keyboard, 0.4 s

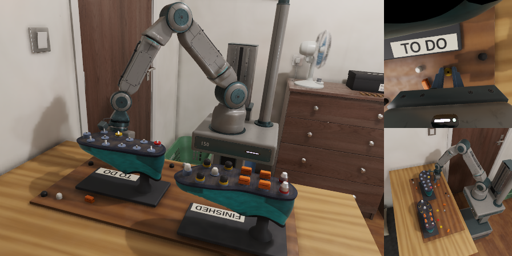R -247 489 889, -6 98 -20, -95 0 31, 19. Base. Camera 1334, 2 36 93, 100 -6 0

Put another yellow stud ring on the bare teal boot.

> d2 r74 w3 q1 x19
